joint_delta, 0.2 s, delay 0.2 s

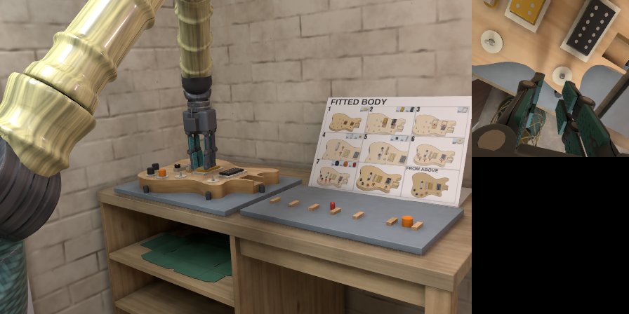R joints 142 12 27 100 -33 -52 35, 748 -88 1001, 1 1 -100, 4 -100 -1, 29. Torso joints 570. Camera -277 -815 1257, 84 51 -20, 50 -86 -6

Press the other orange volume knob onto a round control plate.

R525572449530463496448500 T501
